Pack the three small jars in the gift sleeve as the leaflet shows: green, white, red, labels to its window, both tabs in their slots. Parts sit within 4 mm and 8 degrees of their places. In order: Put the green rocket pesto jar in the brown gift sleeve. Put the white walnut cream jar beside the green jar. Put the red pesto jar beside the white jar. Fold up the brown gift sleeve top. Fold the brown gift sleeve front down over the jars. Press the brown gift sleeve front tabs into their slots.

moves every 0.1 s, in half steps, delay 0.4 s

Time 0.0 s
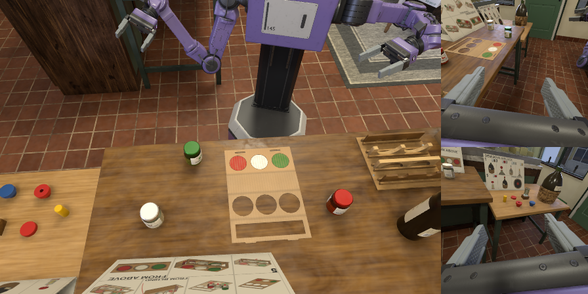C555 R408658478457523413413463533094e482712515 L618652432408526470473514595094e694664524

hold
B504500500
B514500502
B528500504
B541500506
B552500507
B560500508
B565501508
B566501509
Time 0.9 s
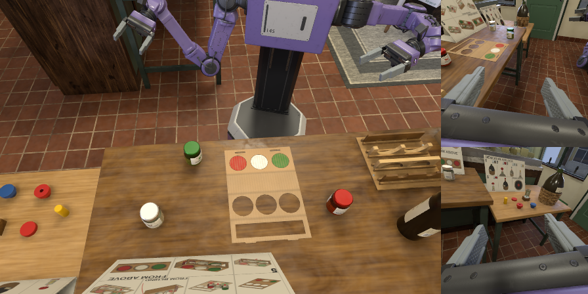C555 R407658471457522412413463533094e481712509 L617652426408526470473514595094e692664520

B564501508
B558500506
B549500505
B537500504
B524500504
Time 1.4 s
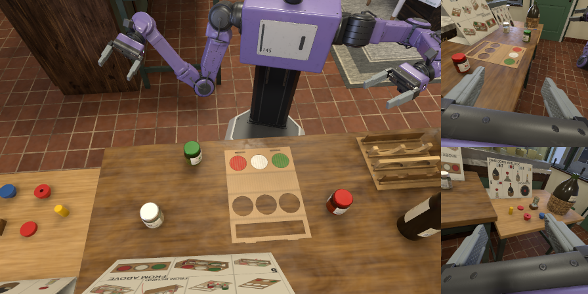C555 R401658435460523411412463530094e475712478 L612653396409526467470514594094e685664494

hold
hold
hold
hold
hold
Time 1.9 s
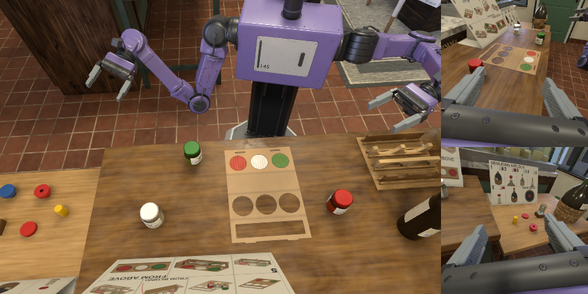C555 R398658412461523411412463529094e470712454 L609653377410526466469514594094e681664474

hold
hold
R500498503498500499500
R500496500488498496500
R500492500472494490500
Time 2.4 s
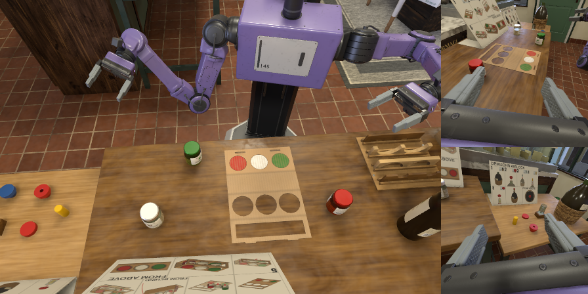C555 R398658413461523411412463529094e470712454 L609653378410526466468514594094e681664474

R499484502452490486500
R498476506432486479500
R496470509418484474500
R495468511410482471500
R494468513407480472500
